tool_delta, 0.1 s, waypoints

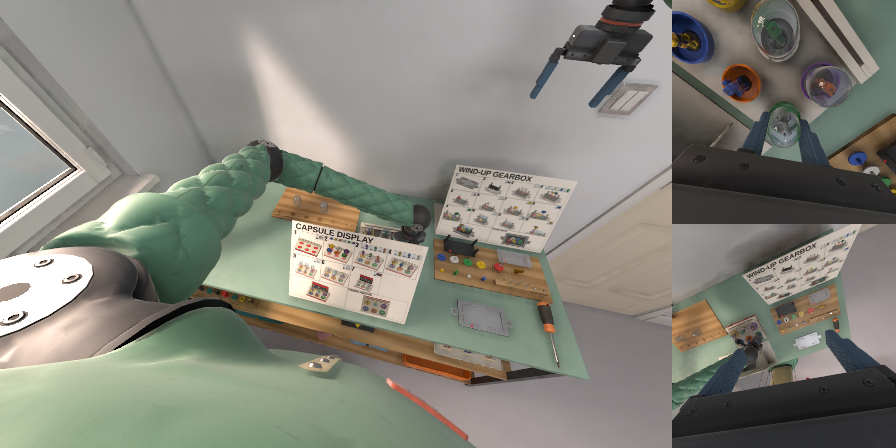R 529 244 560, 0 100 0, 93 0 -38, 110. L 258 786 470, 0 100 0, 96 0 30, 39. Base. Head 22 52. Camera 838, 0 79 61, 100 0 0

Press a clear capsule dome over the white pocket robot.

R501500500500500500500 L500500498500500500489 B500500500 E500499
